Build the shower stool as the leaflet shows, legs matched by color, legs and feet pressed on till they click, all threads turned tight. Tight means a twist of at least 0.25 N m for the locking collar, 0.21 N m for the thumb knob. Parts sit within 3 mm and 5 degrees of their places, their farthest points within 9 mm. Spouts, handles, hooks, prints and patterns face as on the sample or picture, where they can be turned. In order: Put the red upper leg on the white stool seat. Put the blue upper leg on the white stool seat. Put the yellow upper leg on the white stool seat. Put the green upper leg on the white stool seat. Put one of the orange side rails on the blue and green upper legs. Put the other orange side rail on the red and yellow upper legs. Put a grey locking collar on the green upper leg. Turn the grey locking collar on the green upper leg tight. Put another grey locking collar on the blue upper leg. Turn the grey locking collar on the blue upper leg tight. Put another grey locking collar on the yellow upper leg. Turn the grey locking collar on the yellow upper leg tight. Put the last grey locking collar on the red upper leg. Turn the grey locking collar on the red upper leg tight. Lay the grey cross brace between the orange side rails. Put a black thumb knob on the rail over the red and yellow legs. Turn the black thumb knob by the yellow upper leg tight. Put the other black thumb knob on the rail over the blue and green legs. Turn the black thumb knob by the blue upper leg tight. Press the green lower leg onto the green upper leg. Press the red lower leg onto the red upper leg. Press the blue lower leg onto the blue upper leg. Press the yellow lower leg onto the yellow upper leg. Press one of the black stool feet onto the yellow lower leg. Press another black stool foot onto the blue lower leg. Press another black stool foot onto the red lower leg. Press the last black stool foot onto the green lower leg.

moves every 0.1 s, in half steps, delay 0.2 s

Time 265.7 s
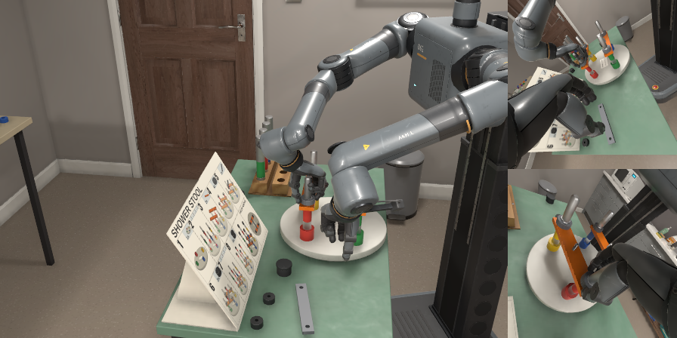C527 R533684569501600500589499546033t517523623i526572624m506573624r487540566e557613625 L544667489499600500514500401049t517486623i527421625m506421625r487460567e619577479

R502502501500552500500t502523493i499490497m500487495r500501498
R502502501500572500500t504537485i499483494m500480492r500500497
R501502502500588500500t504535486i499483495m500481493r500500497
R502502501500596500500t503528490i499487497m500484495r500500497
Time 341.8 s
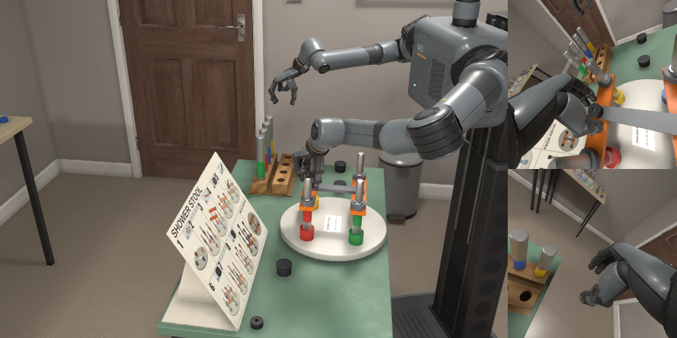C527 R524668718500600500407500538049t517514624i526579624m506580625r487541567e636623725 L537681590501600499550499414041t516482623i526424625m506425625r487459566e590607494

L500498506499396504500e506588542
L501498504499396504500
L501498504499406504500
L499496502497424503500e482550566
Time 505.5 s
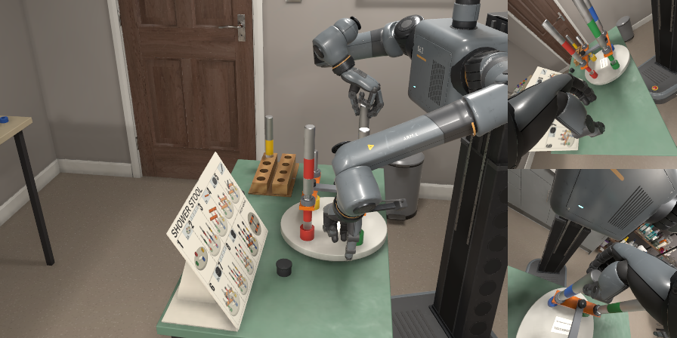C527 R577636604503600501594498465020t517528623i525565625m506564624r486543556e560616692 L545667489500600500515500401049t517486624i526421625m506420624r487459567e621578479

R500500500
hold
hold
hold
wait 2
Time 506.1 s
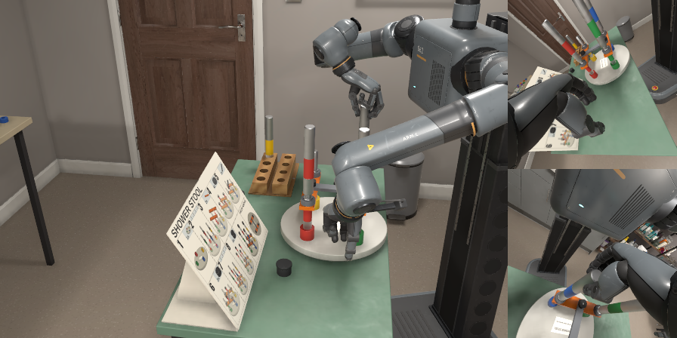C527 R577636604503600501594498465020t517528623i525565625m506564624r486543556e560616692 L545667489500600500515500401049t517486624i526421625m506420624r487459567e621578479

R498502499
R498508501
R499514502
R501518502t504528489i499482493m500488495
R499520502t504530488
R498522501t504532487i498482494m500486494
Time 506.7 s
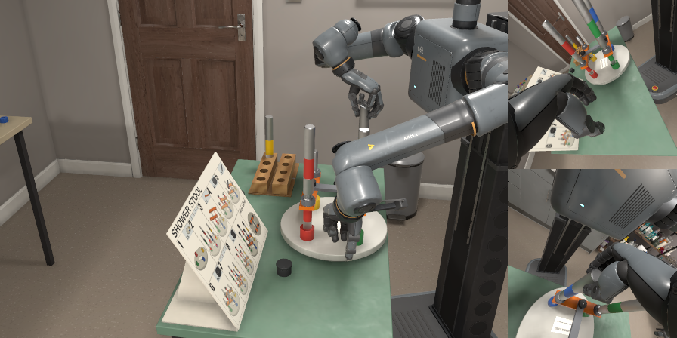C527 R577636604503600501594498465020t517528623i525565625m506564623r486543556e560616692 L545667489500600500515500401049t517486624i526421625m506420624r487459567e621578479

R498524501t505536484i498480493m500484493
R498524501t505538483i498479492
hold
hold
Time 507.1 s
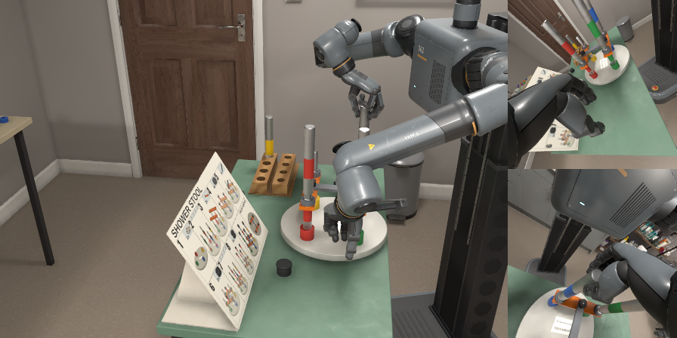C527 R577637604502600501594498465019t516528623i525565624m506563623r486543556e560616692 L546667489499600500515500401049t517486624i526421625m506420624r487459567e621578479

Rt505537484
hold
Rt505536484i498480493
R498502499500500500500
R498504499t505535485m500485493
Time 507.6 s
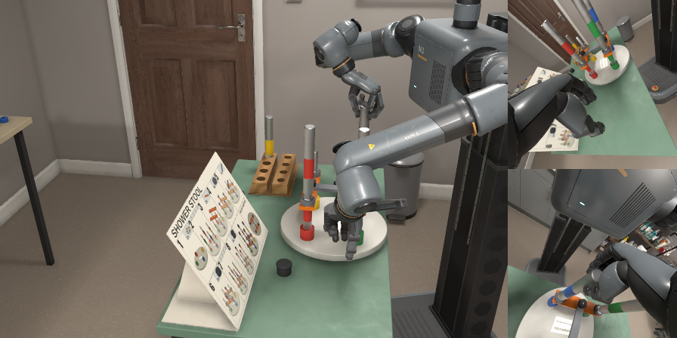C527 R577637604502600501594498465019t516528623i525565624m506564623r486543556e560616692 L546667489499600500515500401049t517486624i526421625m506420624r487459567e621578479

R500504500502500501500
R500496500t504534486m500485493
R500490500t504533486i498480493
Rt504533487m500486494
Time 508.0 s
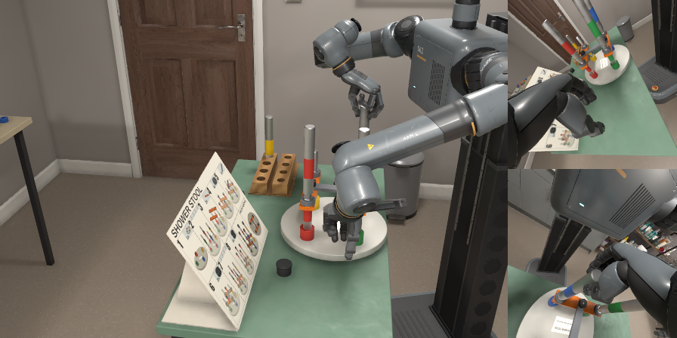C527 R577636604502600501594499465020t516528623i525565625m506564623r486543556e560616692 L545667489500600500515500401049t517486624i526421625m506420624r487459567e621578479

Rt504532487i498481493
Rt504531488i499482494
R502492499500500500500t504530489m500487494
Rt502519495i499489497m500492497
